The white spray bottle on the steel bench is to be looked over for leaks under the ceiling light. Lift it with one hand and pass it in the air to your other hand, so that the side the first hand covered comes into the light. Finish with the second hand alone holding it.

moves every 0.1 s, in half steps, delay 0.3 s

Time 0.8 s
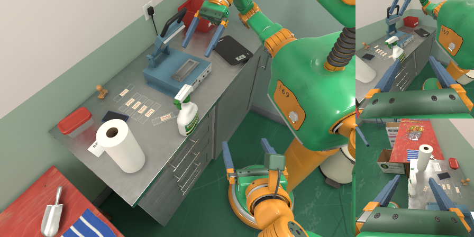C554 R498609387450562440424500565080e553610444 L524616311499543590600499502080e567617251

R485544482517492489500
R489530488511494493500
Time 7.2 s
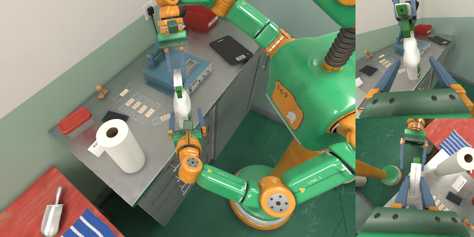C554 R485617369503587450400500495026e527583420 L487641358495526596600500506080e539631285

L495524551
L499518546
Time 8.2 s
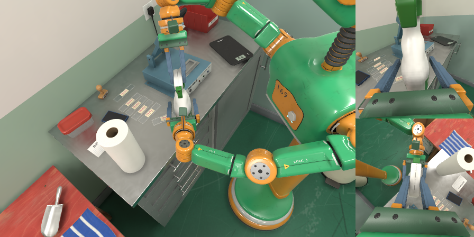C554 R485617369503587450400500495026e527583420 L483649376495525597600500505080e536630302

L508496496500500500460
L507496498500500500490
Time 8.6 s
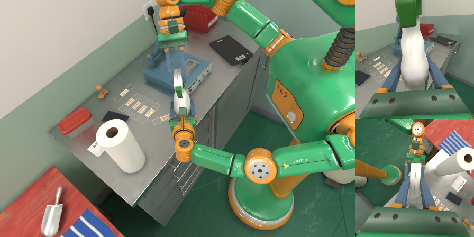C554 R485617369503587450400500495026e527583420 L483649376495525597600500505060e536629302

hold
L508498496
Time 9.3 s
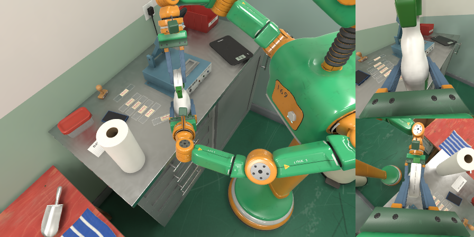C554 R485617369503587450400500494026e527583420 L483649376495525597600500505060e536629302

hold
hold
R507500498500500500514
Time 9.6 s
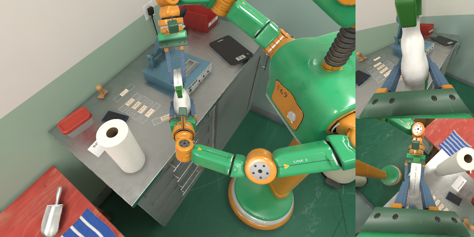C554 R485617369503587450400500494026e527583420 L483649376495525597600500505060e536629302

hold
hold
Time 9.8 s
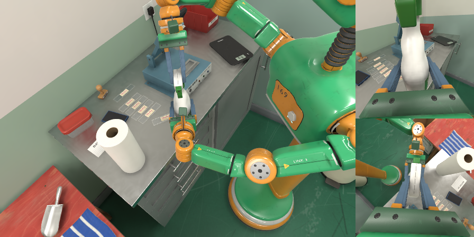C554 R485617369503587450400500494026e527583420 L483649376495525597600500505060e536629302

hold
R506492502500500500516
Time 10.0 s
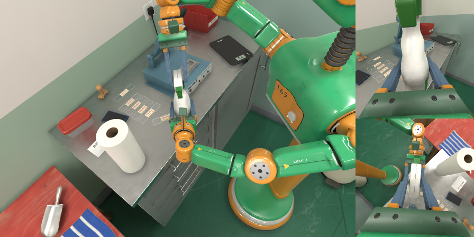C554 R486617369503587450400500494040e527583421 L483650376495526597600500505060e536630302

R506480508
R507462522499502502516
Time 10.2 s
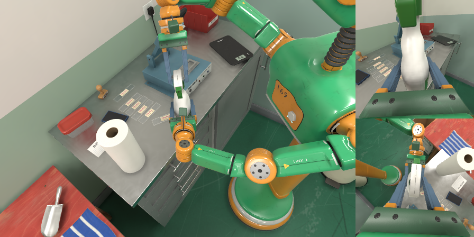C554 R486617369503587450400500494040e527583421 L483650376495526596600500505060e536630302

R510442537499504504500
R517430550497506508507
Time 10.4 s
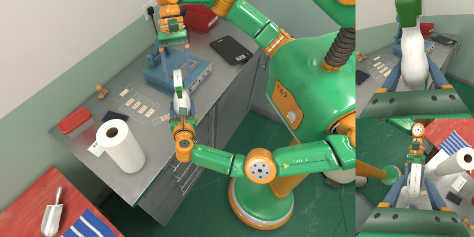C554 R485615370503587450400500494056e527583420 L483650376495526597600500505060e536629302

R527426558494510513500
R533436558490514518500e535504540
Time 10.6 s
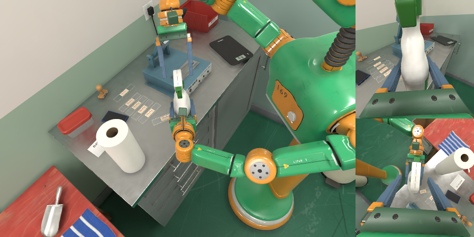C554 R486612373502586450400499495072e527582420 L483650376495526597600500505060e536629302

R537452553489514520500
R531470540492512516500
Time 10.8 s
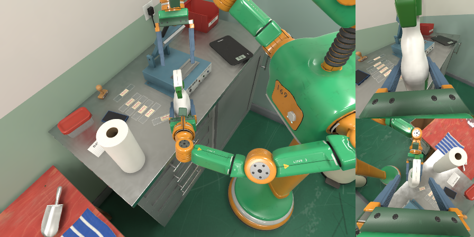C554 R487604379498585448400496498079e530580421 L483650376495526597600500505060e536629302

R523484525496508511500
R513492511498504506500
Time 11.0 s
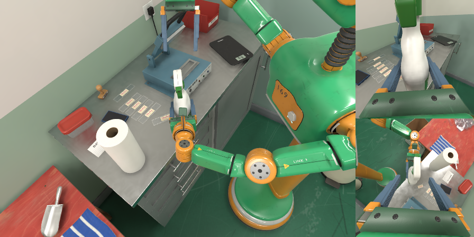C554 R491597386486582444401487505079e536581428 L483650376495526597600500505060e536629302

hold
hold
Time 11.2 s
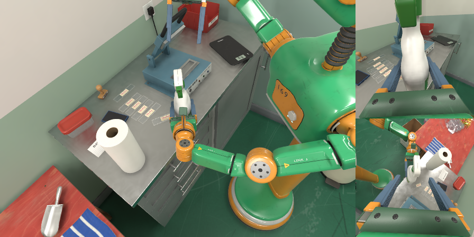C554 R493595390481580443402482509079e539583432 L484650376495526597600500505060e536629302

R507500498
hold
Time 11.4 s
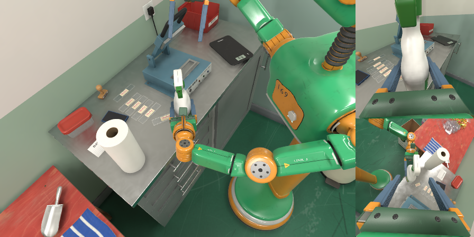C554 R493595390480579443402482509079e540583432 L483650376495526597600500505060e536629302

R507498498
hold
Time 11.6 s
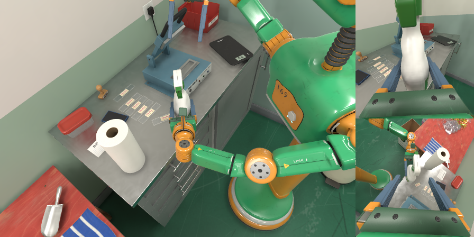C554 R493595390480580443402482509079e540583432 L483650376495526597600500505060e536629302

hold
hold
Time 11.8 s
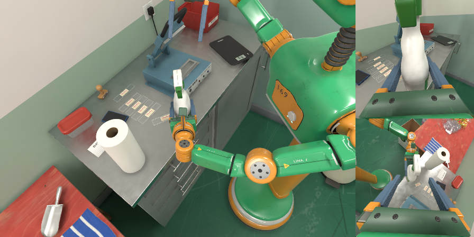C554 R493595390480580443402482509079e540583432 L483650376495526597600500505060e536629302

hold
hold
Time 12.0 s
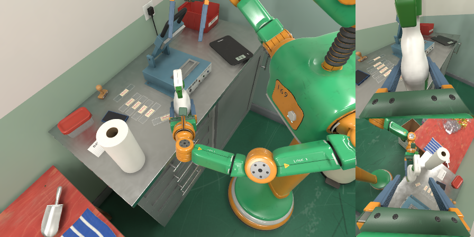C554 R493595390480580443402482509079e540583432 L483650376495526597600500505060e536629302

hold
hold
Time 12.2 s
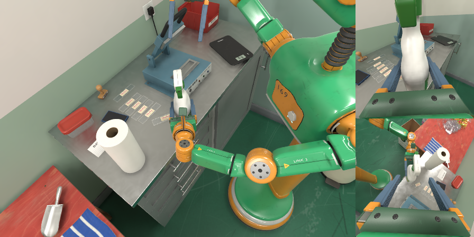C554 R493595390480580443402482509079e540583432 L483650376495526597600500505060e536629302

hold
hold
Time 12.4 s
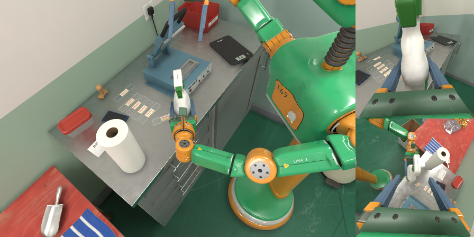C554 R493595390480580443402482509079e540583432 L483650376495526597600500505060e536629302

hold
hold
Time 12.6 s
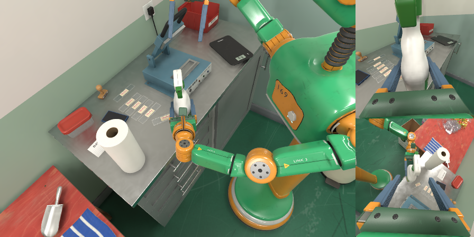C554 R493595390480580443402482509079e540583432 L483650376495526597600500505060e536629302

done
